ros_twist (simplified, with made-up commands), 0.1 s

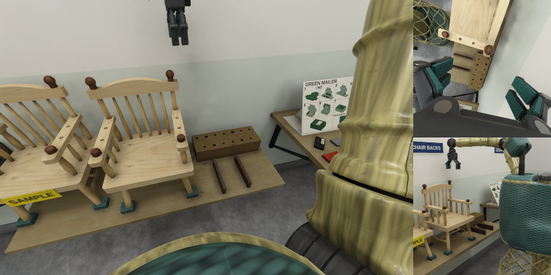R 748 -200 652, 0 0 -100, 99 -17 0, 112. Base. Head -24 43. Camera 126 -34 779, 67 -29 -68, -40 -92 0

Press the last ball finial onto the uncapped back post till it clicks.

finished: true
